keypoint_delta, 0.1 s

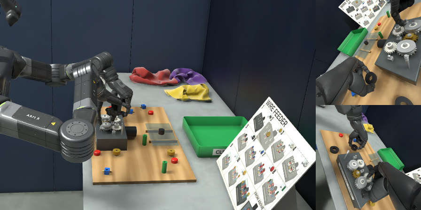R -137 653 1432, -1 100 0, 73 0 69, 26, tips 15 18 124, 15 75 125, 7 43 74, -10 41 66, -21 39 59. L -99 709 1639, 0 100 0, -92 0 40, 19, tips 15 -23 124, 15 -70 125, 7 -44 64, -10 -41 58, -21 -40 52. Base. Camera 762, 3 38 93, 100 -8 0

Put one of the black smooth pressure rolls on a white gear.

R506489455500500509500500492t500504500i500496500m500500499r500500500l499500500 L500461478514501494487501504t501483496i502517496m500499498r499499499l500500500 B500500500
